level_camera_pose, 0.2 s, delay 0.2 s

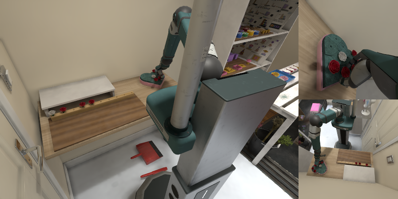R 125 665 1154, 18 98 9, -39 -1 92, 24, tips 15 20 124, 16 74 125, 7 44 71. Base. Camera 734, 3 61 79, 100 -6 0
R531666538518598509461499592024t500500500i500500500m500500500 B500500500

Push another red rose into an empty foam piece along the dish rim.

R531664538518598509461499592026t500498500m500500503
